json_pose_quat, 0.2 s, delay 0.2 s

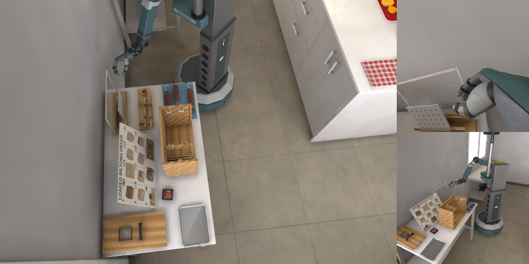R 92 724 971, -49 74 -46, 80 59 9, 16, tips 15 31 124, 21 62 126, 4 62 125. Base. Camera -902 1224 2426, 24 -31 -92, -77 -63 1
{"arm": {"position": [0.092, 0.724, 0.971], "rotation": [0.446, -0.366, -0.772, -0.267], "gripper": 0.016, "thumb": [0.015, 0.031, 0.124], "index": [0.021, 0.062, 0.126], "middle": [0.004, 0.062, 0.125]}, "base": [0.000, 0.000, 0.000]}

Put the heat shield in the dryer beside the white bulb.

{"arm": {"position": [0.094, 0.732, 0.945], "rotation": [0.449, -0.371, -0.768, -0.267], "gripper": 0.000, "thumb": [0.016, 0.049, 0.118], "index": [0.020, 0.051, 0.121], "middle": [0.004, 0.057, 0.123]}}
